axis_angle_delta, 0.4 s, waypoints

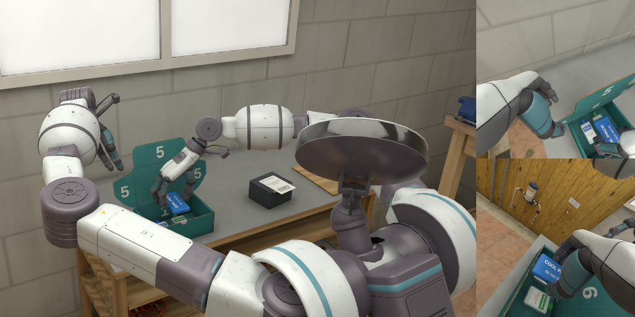R 794 81 953, 8 4 -100, -2 100 4, 53, tips 21 18 153, 30 91 155, 6 91 154. L 925 214 1053, -37 -34 -87, -93 11 35, 55, tips 21 -21 153, 30 -95 155, 6 -96 155. Base. Camera -423 693 1784, 73 -51 -45, -55 -83 5

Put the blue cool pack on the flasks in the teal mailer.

right position: 2.0 -0.2 -7.2; rotation: 0.03 -0.65 -0.76 0.6; gripper: 3.8; thumb: 0.1 1.5 -0.2; index: 0.0 -1.0 -0.2; middle: 0.0 -0.5 -0.1
left position: 0.0 0.0 0.0; gripper: 5.5; thumb: 0.0 0.0 0.0; index: 0.0 0.0 0.0
base: 0.0 0.0 0.0
